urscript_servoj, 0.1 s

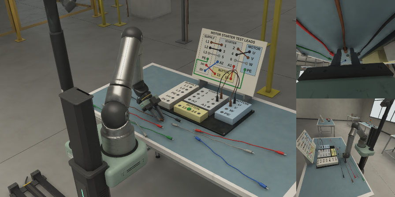R joints -29 49 9 111 -49 62 -15, 423 118 857, 1 -70 -71, 100 2 0, 26. Torso joints 565. Base. Camera -710 -1002 1888, 60 63 -49, 70 -71 -7
servoj([-0.5028, 0.8487, 0.1499, 1.9441, -0.8476, 1.0856, -0.2700])
rq_move(196)
set_torso([0.565])
set_base([0.000, 0.000, 0.0000])

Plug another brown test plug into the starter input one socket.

rq_move(255)
